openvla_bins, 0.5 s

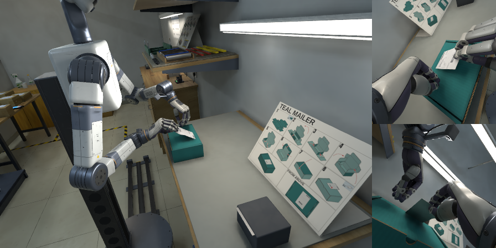R -53 21 1047, 94 18 29, 27 -91 -32, 0, tips 16 40 123, 22 51 124, 5 50 125, -13 47 122, -27 49 109. L -24 1 1138, 5 93 37, -89 -13 44, 0, tips 14 -41 124, 21 -51 126, 4 -49 125, -12 -51 121, -27 -53 110. Base. Camera 1540, -11 -89 -45

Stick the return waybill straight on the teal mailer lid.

120 154 138 131 136 112 0 128 128 128 127 127 128 128 127 128 128 128 128 128 128 128 133 124 122 128 128 128 0 128 128 128 128 128 128 128 128 128 128 128 128 128 128 128 128 128 128
